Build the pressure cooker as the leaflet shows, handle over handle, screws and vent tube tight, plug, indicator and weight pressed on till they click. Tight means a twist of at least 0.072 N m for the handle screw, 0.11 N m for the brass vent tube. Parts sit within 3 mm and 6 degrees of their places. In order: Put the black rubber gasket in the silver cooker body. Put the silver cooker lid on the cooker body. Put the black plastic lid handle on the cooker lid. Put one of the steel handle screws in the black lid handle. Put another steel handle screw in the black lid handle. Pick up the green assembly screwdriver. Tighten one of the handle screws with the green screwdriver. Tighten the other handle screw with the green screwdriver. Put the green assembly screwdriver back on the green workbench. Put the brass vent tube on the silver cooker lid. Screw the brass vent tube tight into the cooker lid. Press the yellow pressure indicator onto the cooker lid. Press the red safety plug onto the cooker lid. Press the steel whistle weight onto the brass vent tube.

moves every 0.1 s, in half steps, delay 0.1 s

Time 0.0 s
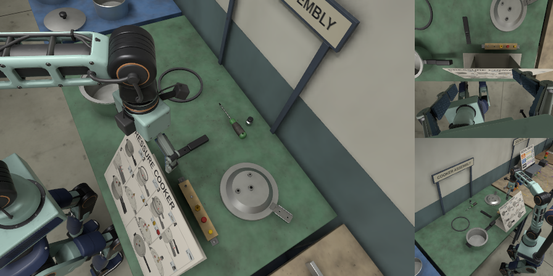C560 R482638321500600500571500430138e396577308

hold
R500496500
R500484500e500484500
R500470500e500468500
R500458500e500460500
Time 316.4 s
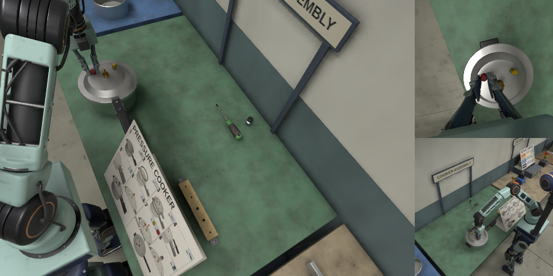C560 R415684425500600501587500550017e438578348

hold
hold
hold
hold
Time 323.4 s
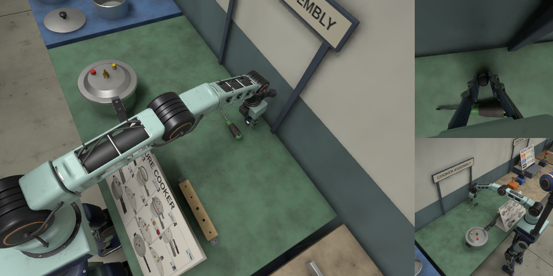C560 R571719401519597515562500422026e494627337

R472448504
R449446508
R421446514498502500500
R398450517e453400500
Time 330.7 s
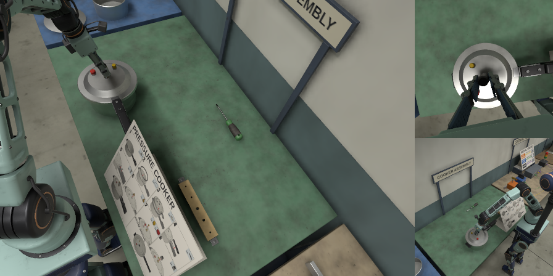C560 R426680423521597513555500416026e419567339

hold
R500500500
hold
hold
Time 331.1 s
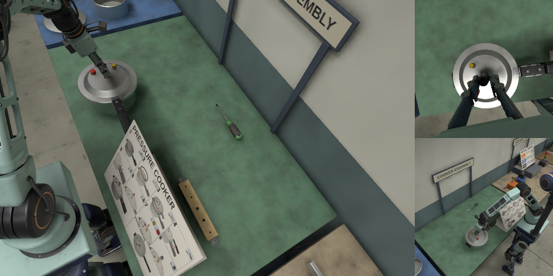C560 R426680423521597513555500416026e419567339

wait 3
R500502500
R500506500
R500510500
R500514500
R500518500
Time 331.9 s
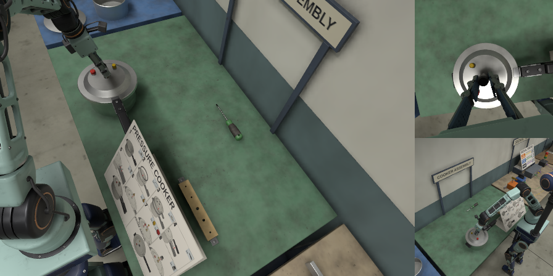C560 R426680423521597514555500416026e419567339

R500522500
R500526500
R500528502
R500532502
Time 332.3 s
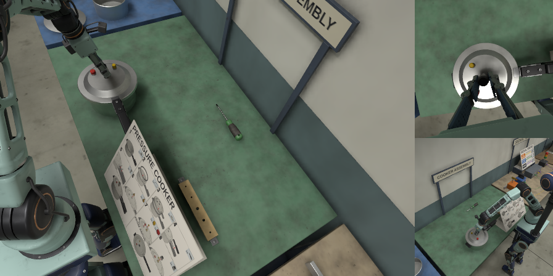C560 R426681422521597514555500417026e419568339

R500502502
hold
hold
hold
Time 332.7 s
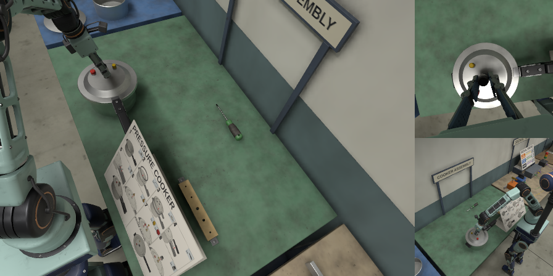C560 R426681423520597514555500416026e420567339

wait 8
R500500502
R500498500500498500500
R498496500500496500500
R498496500500494500500
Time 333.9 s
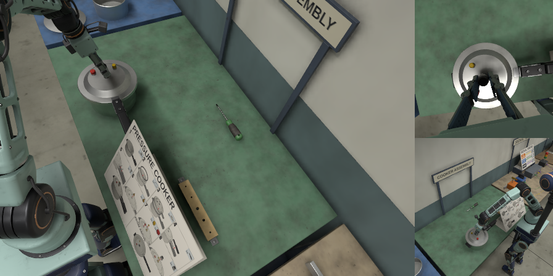C560 R426681423520597514556500417026e420567339

R498496498500494500500
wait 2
R500498500
R500502500
hold
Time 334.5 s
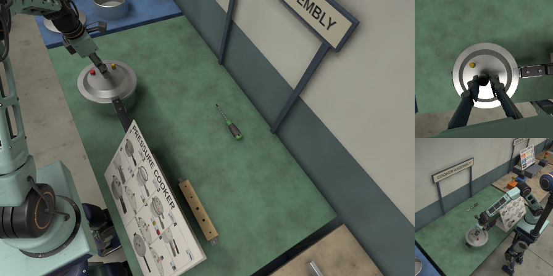C560 R426681422520597514558500419026e420567338

hold
hold
R500502500500500500515
hold
hold
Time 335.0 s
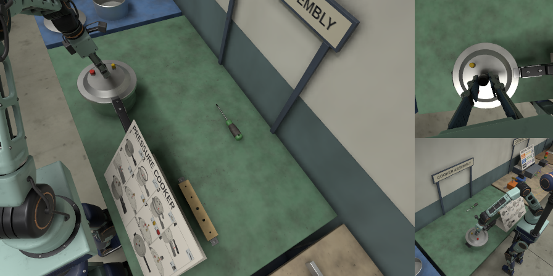C560 R426681422520597514558500419026e420567338

hold
hold
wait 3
R500494500
R500484500
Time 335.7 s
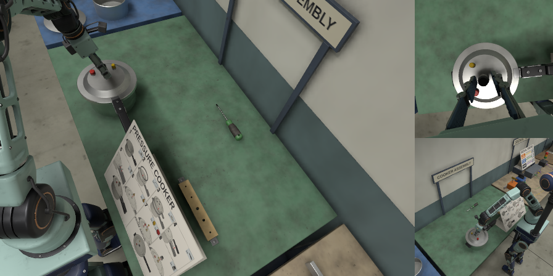C560 R426681422520597514558500419042e420567339

R500470500
R502460498500502500500
R507458487502512502500
R514458474503526507514
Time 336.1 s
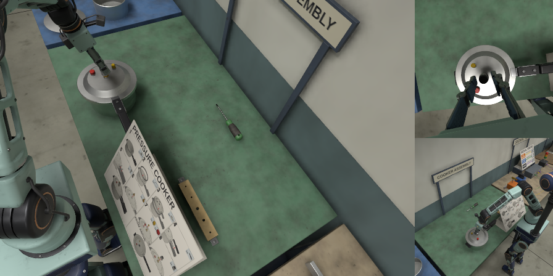C560 R426674422520597514557501418042e420565336

R526464454504546511500
R535472440505564515500
R540486427505576517500
R543498421503582517500
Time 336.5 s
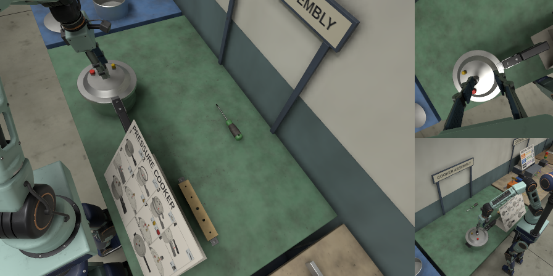C560 R432667411515598511521508403056e422559327

R544516419503584517500
R543530421501584516500
R544538419499584516500
R543540421497582514500
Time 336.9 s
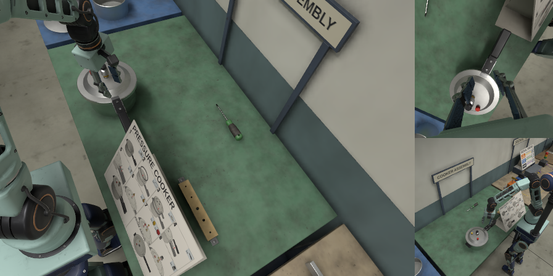C560 R441671393507600506457509410056e424555317

R540538427496578511500
R536532436494568509500
R526524452495550505500
R514516470497532503500
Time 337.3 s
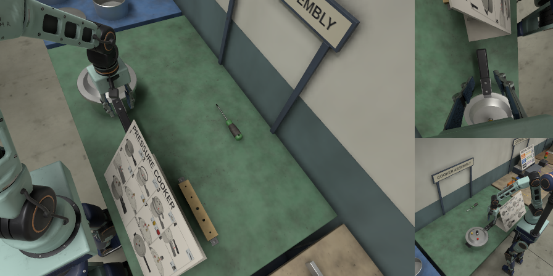C560 R450679378501600501416501446056e427553314

R507508485498514502500
hold
R500500500
hold
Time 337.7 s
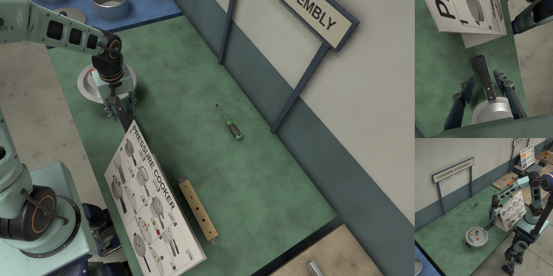C560 R451681375499600500411500454056e427553314

hold
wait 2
R500508500500500500494
R500516500
R500528500
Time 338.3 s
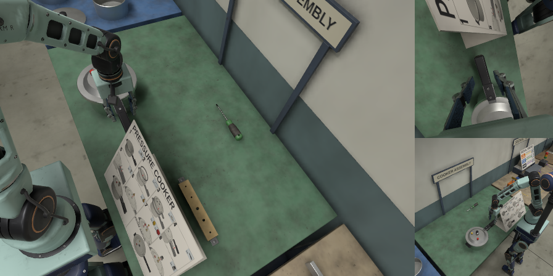C560 R451681375500600500411500454056e427554314

R500538500
R498544498
R500542500
R500532500
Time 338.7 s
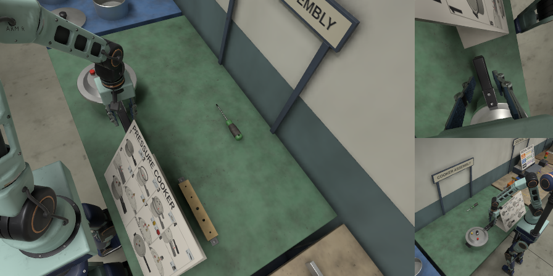C560 R451689375499600500411499454050e428556320

R500520500
hold
R500502500
hold
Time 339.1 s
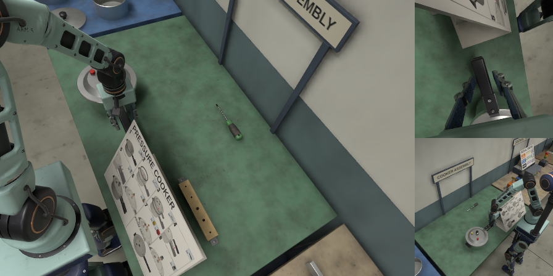C560 R451694375499600500411499454050e429558323

hold
R500500500500500500476
hold
hold
hold
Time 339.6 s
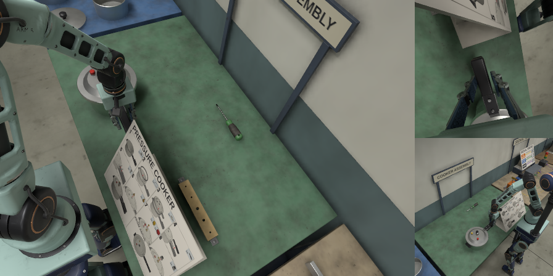C560 R451694375500600500411500454034e429558323

hold
hold
R500500500500500500494
hold
hold
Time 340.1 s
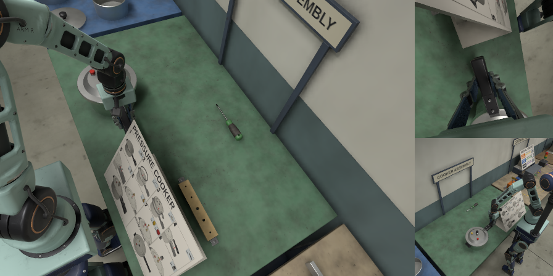C560 R451694375500600500411500454030e429558323

hold
hold
R500500500500502500520
hold
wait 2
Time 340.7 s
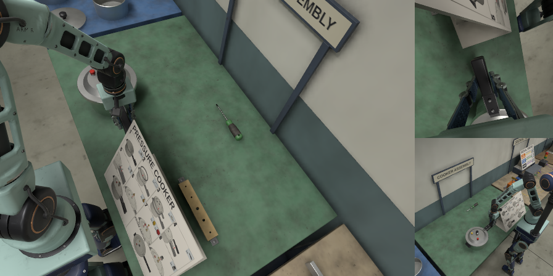C560 R451694375500600500411500454038e429558323

hold
hold
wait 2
R500486500
R500468500
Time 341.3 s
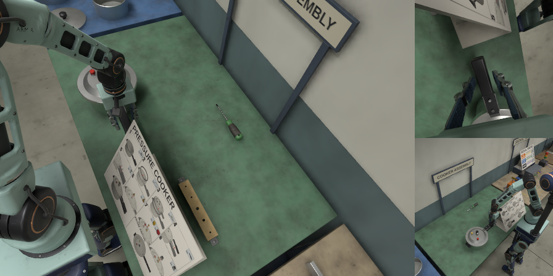C560 R451694375500600500411499455050e429558323

R501442506
R503424515
R507418526
R510426531
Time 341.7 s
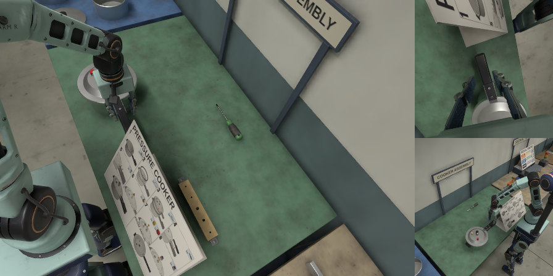C560 R451680377500600500411500455050e428554316

R508444528
R506466522
R504484511
hold
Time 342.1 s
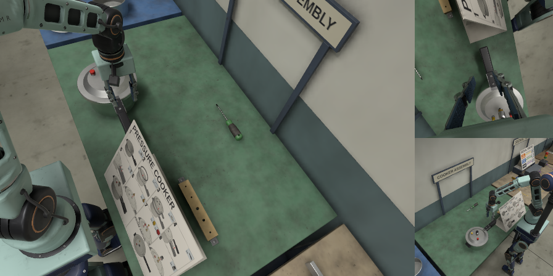C560 R453669383500600500411500455050e427553313

hold
hold
hold
hold
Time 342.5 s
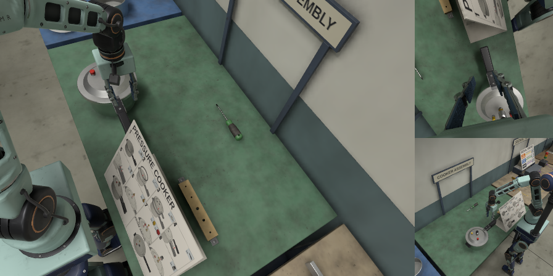C560 R453669383500600500411500455050e427553313

hold
hold
hold
hold
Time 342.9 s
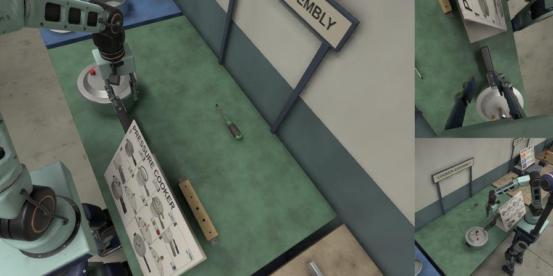C560 R453669383500600500411500455050e427553313

done
